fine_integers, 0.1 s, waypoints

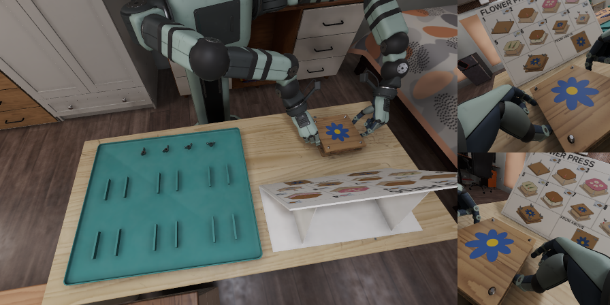R 485 197 32, 11 47 -88, 98 -22 0, 28, tips 18 12 105, 13 69 105, 5 37 62, -9 34 55. L 519 356 34, -9 -45 -89, -98 21 -1, 28, tips 12 -11 104, 13 -68 105, 5 -36 61, -9 -34 54. Base. Camera 765 -211 619, -49 17 -85, 38 92 -4
48549,19661,3203,-21706,-17323,-5531,2846,1824,1164,10460,1278,6856,10533,530,3683,6195,-885,3370,5521,51858,35579,3356,17174,-21391,4292,2815,1238,-1116,10431,1272,-6765,10523,532,-3617,6108,-867,-3389,5415,0,0,0

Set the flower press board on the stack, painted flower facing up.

48354,19342,5714,-21666,-17178,-5427,2828,1512,1106,10459,1293,6793,10540,531,3683,6179,-885,3370,5531,52058,35903,5839,17198,-21314,4169,2947,1256,-1013,10432,1278,-6855,10523,532,-3617,6208,-867,-3387,5486,-2,-2,2
